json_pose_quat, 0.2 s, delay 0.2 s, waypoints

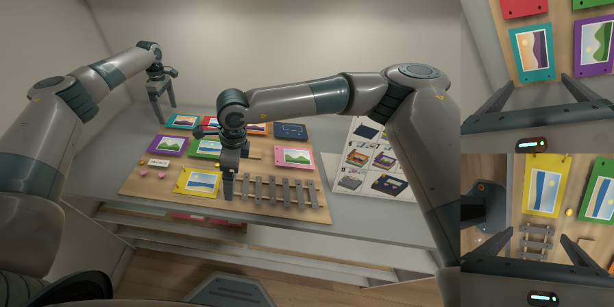R 451 56 63, 0 0 -100, 100 0 0, 128. L 777 410 61, 0 0 -100, -100 0 0, 128. Base. Head 9 47. Camera 135 14 526, 67 10 -73, 15 -99 0
{"right": {"position": [0.451, 0.056, 0.063], "rotation": [0.001, -0.707, -0.708, -0.001], "gripper": 0.128}, "left": {"position": [0.777, 0.410, 0.061], "rotation": [0.001, 0.707, -0.707, 0.001], "gripper": 0.128}, "base": [0.000, 0.000, 0.000], "head": [0.150, 0.819]}

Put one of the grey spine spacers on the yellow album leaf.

{"right": {"position": [0.451, 0.056, 0.033], "rotation": [0.000, -0.707, -0.707, -0.001]}, "left": {"rotation": [0.001, 0.711, -0.704, -0.003]}, "base": [0.000, 0.000, -0.001]}
